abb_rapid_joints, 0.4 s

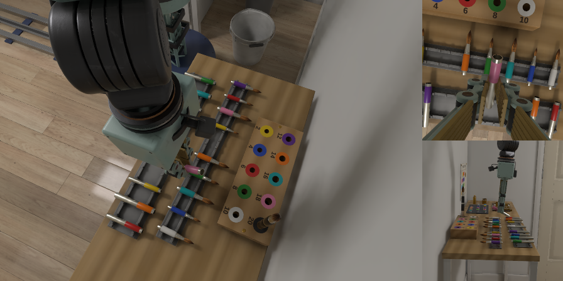R joints -32 49 92 5 37 119, 753 470 910, 1 6 -100, 100 -1 1, 14. Torso joints 164. Camera 882 595 1427, -36 -15 -92, -37 93 -1
MoveAbsJ [-31.9,48.9,92.2,4.9,36.7,118.7], vmax, fine, tool0;
g_MoveTo 13.7;
Set_torso [164.4];

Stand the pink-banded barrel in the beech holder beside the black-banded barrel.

MoveAbsJ [-30.2,48.0,95.4,38.6,30.7,88.3], vmax, fine, tool0;
g_MoveTo 0.4;
